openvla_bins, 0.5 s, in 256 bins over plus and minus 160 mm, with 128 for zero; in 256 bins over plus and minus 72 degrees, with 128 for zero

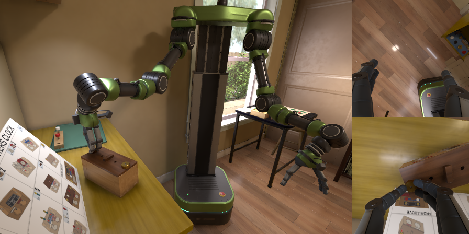R -309 110 618, -3 94 33, 72 25 -65, 14, tips 0 -16 145, 12 15 147, -12 15 147. L 533 288 695, -9 99 12, -97 -11 21, 126, tips 0 75 145, 12 -74 147, -12 -74 147. Base. Camera 1258, 3 -94 -34

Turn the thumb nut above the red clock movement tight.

129 124 127 128 131 129 26 128 128 128 128 128 128 128 128 128 128 128 128 128 128 128 255 128 128 128 128 128 128 128 128 128 128 128 128
